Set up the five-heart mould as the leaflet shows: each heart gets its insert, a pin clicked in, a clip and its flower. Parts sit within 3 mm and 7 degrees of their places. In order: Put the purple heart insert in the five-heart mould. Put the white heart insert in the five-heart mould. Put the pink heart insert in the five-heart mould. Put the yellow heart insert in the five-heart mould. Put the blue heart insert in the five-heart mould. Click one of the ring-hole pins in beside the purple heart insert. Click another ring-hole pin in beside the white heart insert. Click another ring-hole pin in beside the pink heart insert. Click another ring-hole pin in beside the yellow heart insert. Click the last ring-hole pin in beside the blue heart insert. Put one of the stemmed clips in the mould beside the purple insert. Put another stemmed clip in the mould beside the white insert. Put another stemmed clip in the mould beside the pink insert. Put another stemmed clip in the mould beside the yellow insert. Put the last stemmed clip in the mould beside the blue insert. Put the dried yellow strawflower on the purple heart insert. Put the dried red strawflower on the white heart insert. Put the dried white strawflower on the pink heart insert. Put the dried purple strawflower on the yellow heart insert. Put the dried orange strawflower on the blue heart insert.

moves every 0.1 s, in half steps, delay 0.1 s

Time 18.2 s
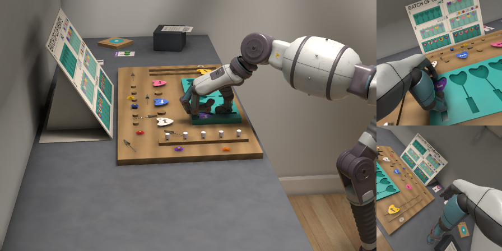C524 R501609789499600499412499453119t521486652i530630654m506630655e599478835 L517671650491596526598503520029t524476634i525409635m508446592e649632586

L483484497497500500500i500499500
L463482490490502498500
L434486483482506495500
L409496479476508495500e411462529
L403504479475508496500e410462536
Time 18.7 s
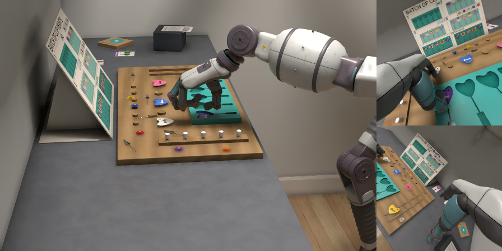C524 R501609789499600500412499453119t521486652i530630654m506630655e599478835 L506668647494598517599503517029t524476634i525408635m508446592e641628588

L413506481475506496500e421468539
L438506484482504498500
L463504490489504500500
L483502494
hold
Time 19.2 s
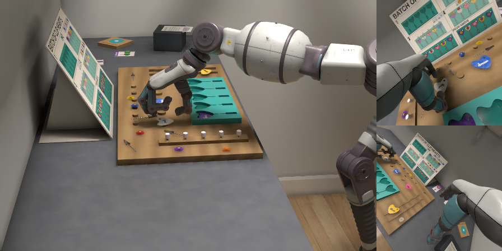C524 R501609789499600500412499453119t521486652i530630654m506630655e599478835 L489670642498600501599502511029t524476634i525408635m508446593e622620597

hold
hold
L501508501499500501500
L501516501
L501520501
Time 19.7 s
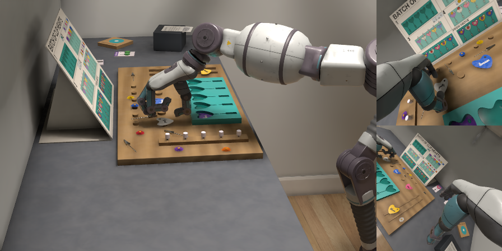C524 R501609789499600499412499453119t521486652i530630654m506630655e599478835 L489671642497600501599503511029t524476634i525408635m508446593e622621597

L500520500
L500518500
L500512500
L497504500
L494502500
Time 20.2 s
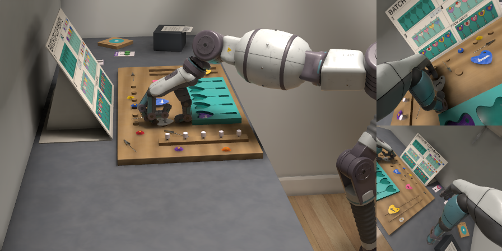C524 R501609789499600499412499453119t521486652i530630654m506630655e599478835 L489675642497600501599503511029t524476634i525408635m508446593e623623598

hold
hold
Lt500499500i500502500
Lt500495500i501505500
hold
Lt500495500i501505500
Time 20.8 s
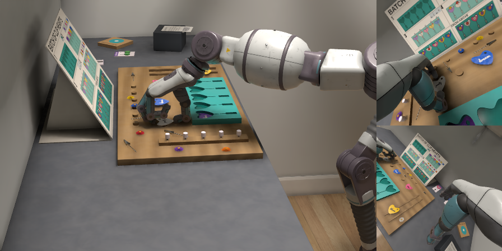C524 R501609789499600499412499453119t521486652i530630654m506630655e599478835 L488675642497600501599503511027t525475634i525410635m508446593e622623599

Li500505500
Lt499497500i500505500
Li500502500
Lt500501499i500501499
Lt501499499i501503499m500500497
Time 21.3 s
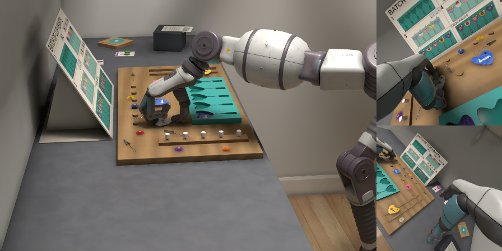C524 R501609789499600499412499453119t521486652i530630654m506630655e599478835 L488675642497600501599503511019t524470634i525416635m508446593e622623599

Lt501499499m500501496
Lt500497499i500503499m500500496
Lt500497499i500503499m500500496
Li500503500m500500497
Lt500498500m500500497
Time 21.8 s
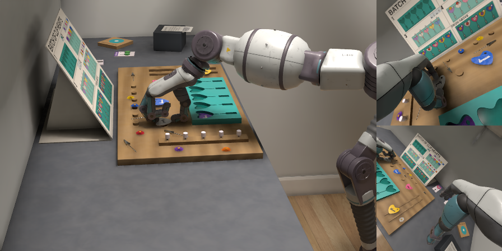C524 R501609789499600499412499453119t521486652i530630654m506630655e599478835 L488675642497600501599503511016t525468633i526418634m508446587e622623599

hold
L499502499
L499496499
L501488501
L510478510501502501500
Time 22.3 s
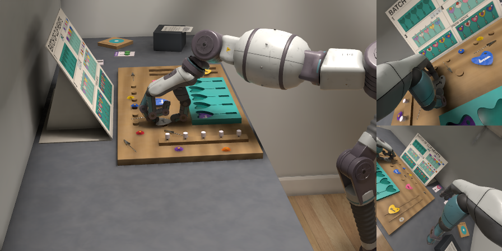C524 R501609789499600499412499453119t521486652i530630654m506630655e599478835 L488674642497600501599503511016t525468633i526418635m508446585e622623598

L522472520507502502500
L541470535513500502500e526502478
L559472548517500500500e536508474
L573484560520502501500e547522477
L579498566523502501500e553534483
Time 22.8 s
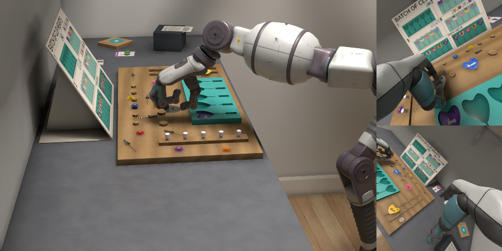C524 R501609789500600499412499453119t521486652i530630654m506630655e599478835 L499667652495599511599504511016t525468633i526418635m508446585e631625593

L572508561523500501500e550536489
L559512551518500502500e543532493
L540514537511502500500
L525512523509502497500
L510506510
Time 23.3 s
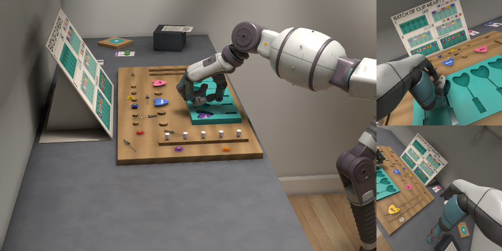C524 R501609789499600499412499453119t521486652i530630654m506630655e599478835 L514669665493597525599504511016t525468633i526418635m508446585e640632591

hold
L500502500
hold
hold
L500506500501498501500i501504498
L500512500501496501500
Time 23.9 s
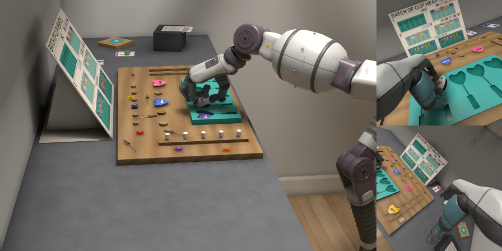C524 R501609789499600499412499453119t521486652i530630654m506630655e599478835 L515669667494596527599503511016t525468633i526418635m508446585e641633592

L503514500
L500508500
L500504500
L500502500
hold
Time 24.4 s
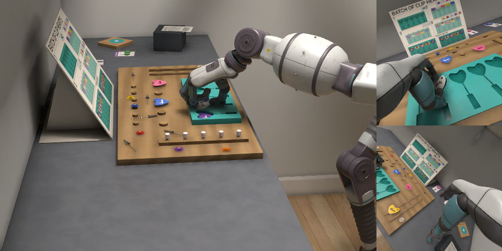C524 R501609789499600499412499453119t521486652i530630654m506630655e599478835 L515672667493596527599504512016t525468634i526418635m508446585e642634592

hold
L500502500499498501500
L499502499497498500500
hold
hold
hold
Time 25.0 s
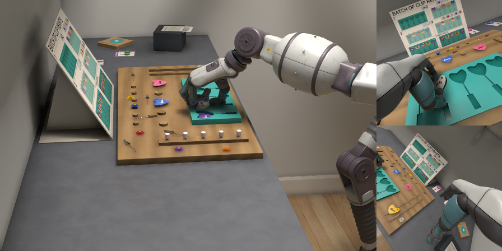C524 R501609789499600499412499453119t521486652i530630654m506630655e599478835 L515672666493596526599504513016t525468634i526418635m508446585e641634592

Lt500499500i500502500
Lt499500500i500501500
L500500500t500501500i500499500
hold
Lt500502500i500498500
Lt500502500i500498500
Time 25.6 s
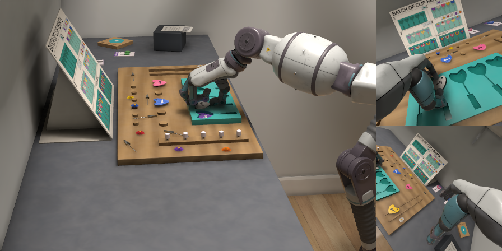C524 R501609789499600499412499453119t521486652i530630654m506630655e599478835 L515672666493596526599503513017t525469633i526417635m508446585e641634592

Lt500506501i499495500
Lt500509502i499492500m500500504
Lt499509501m500500506
Lt499507500m500500506
Lt499504499m500500504
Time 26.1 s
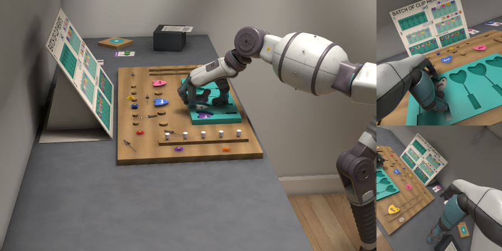C524 R501609789499600499412499453119t521486652i530630654m506630655e599478835 L515672666493596526599504513029t525477634i525409635m508446589e641634592

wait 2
Lt499500500m500500501
Lt499499500
hold
Lt500498500
L500498500t500499500
L499492501t500499500
L496484507t500499500
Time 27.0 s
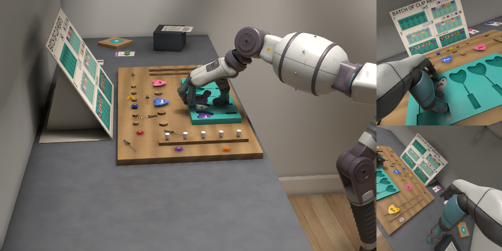C524 R501609789499600499412499453119t521486652i530630654m506630655e599478835 L515672666493596526599504513030t524477633i525408635m508446593e641634592

L491478520497500497500t500498500
L480478540495500494500
L470478564492502491500e425480540
L461482584489502488500e408476557
L452488595488502487500e397476575
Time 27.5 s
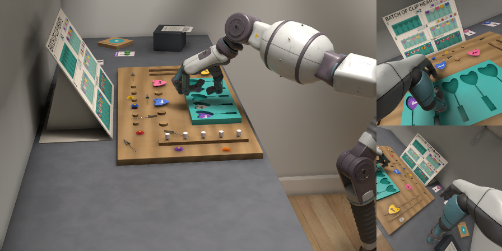C524 R501609789499600500412499453119t521486652i530630654m506630655e599478835 L509666679499598521599498512028t524475633i525408635m508446593e626630601

L452498603486504485500e398478588
L452498603486504485500e401474596
L452498603486502485500e408470601
L450498602486502488500e414468606
L455500595488502490500e425466604
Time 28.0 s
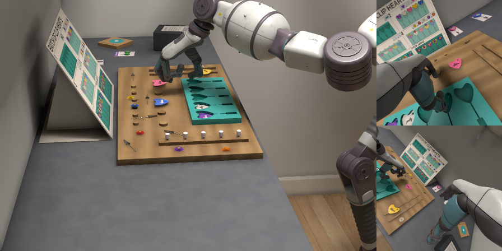C524 R501609789500600500412499453119t521486652i530630654m506630655e599478835 L496665707514599509598485510028t524475633i525408635m508446593e599623627

L462502582489502491500e435450586
L473502561490502493500e450442561
L481500538e466456537
L490502518499500499500e484476518
hold
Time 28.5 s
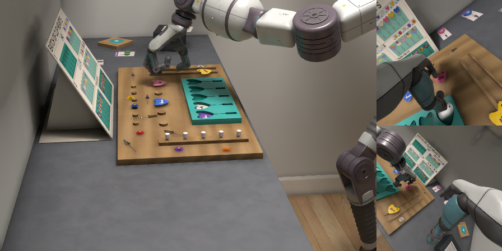C524 R501609790500600500412499453119t521486652i530630654m506630655e599478835 L489666721521598502597479511028t524475633i525408635m508446593e587612643

L500498500
hold
hold
L499510501e499496499
L499518501e497492497
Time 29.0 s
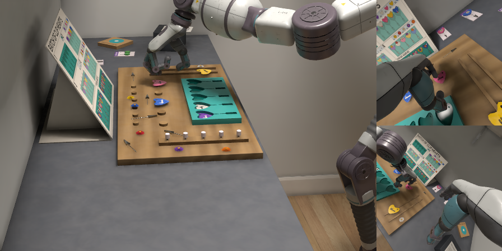C524 R501609789499600499412499453119t521486652i530630654m506630655e599478835 L489667722521598502597479511028t524475633i525408635m508446593e587611643

L500522500e497492497
L500524500e500496497
L500518500e500498497
L500512500
L500506500
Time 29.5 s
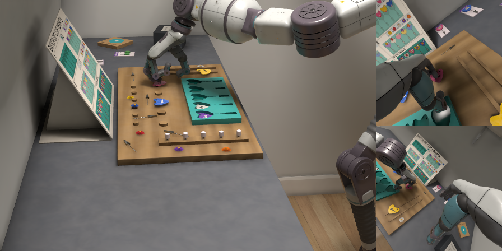C524 R501609789499600499412499453119t521486652i530630654m506630655e599478835 L489672722521598502597479511028t524475633i525408635m508446593e587610642

hold
hold
Li499499500
hold
hold
hold
hold
L500502500
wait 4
L497502500
L493504498
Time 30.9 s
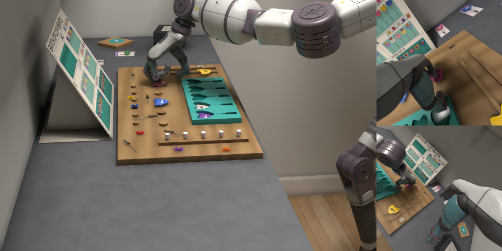C524 R501609789499600499412499453119t521486652i530630654m506630655e599478835 L489672722521598502597479510028t524475633i525408635m508446593e587610642

L489504500
L486504500
L487504498i499499501
L493504498
Li499498502
